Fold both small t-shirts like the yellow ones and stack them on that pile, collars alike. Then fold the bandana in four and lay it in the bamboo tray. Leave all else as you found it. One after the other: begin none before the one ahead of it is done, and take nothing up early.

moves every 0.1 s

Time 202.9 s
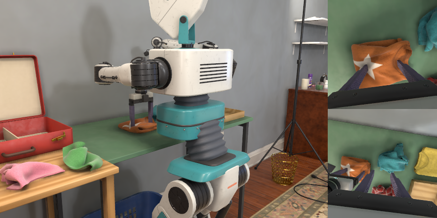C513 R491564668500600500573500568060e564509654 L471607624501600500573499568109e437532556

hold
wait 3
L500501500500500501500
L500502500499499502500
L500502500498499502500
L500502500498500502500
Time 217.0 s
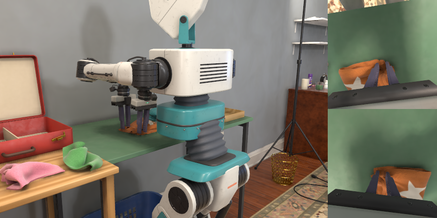C513 R450609616503600496573501568024e519529637 L473609596491599508427499432024e423528542

R501503501500500500495 L501503501500500500494
R501503502 L501504502
R501504502500500500494 L502504502500500499494
R502504502
R502504501499500499494 L502504501500500499494
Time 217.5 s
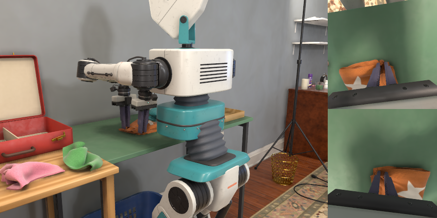C513 R450609616503600496573501568010e520529637 L473609596491599509427499432011e423528543

R502504502 L502503501
R501504501500500500497 L502504501499501499495
R502504502 L502504502
L503504501
R502505502 L503504501500500500500
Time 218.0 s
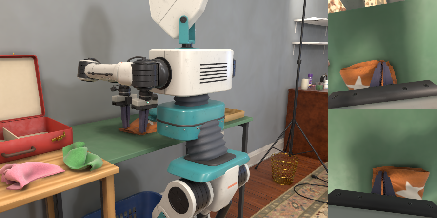C513 R450609616502600496573501568007e521529638 L474609597491599508427499432006e424528544

L502503501
R502504502 L502504501500500499490
hold
hold
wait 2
R503498503 L502498501
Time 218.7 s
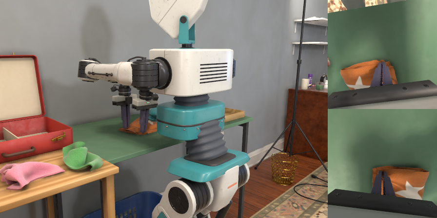C513 R451609617502600496573501568006e521529638 L474609597491599509427499432003e424528544

R505492505 L503492502
R505488505500500499500 L504488502
R503486503 L504486502
R503486503 L504485502
R503486504 L503486503
